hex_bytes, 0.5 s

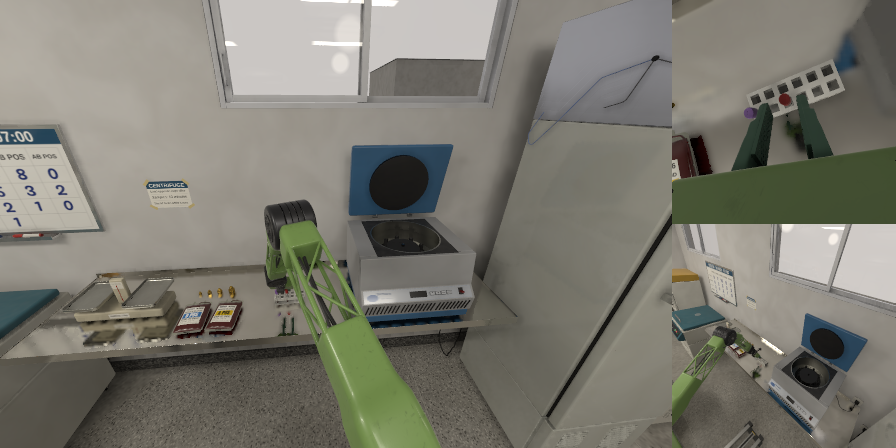R -259 855 1020, 1 82 57, 100 0 -1, 32. Base. Camera 951, 0 43 90, 100 0 0

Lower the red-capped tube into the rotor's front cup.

7EF8139A37FB7F6802B88800800800
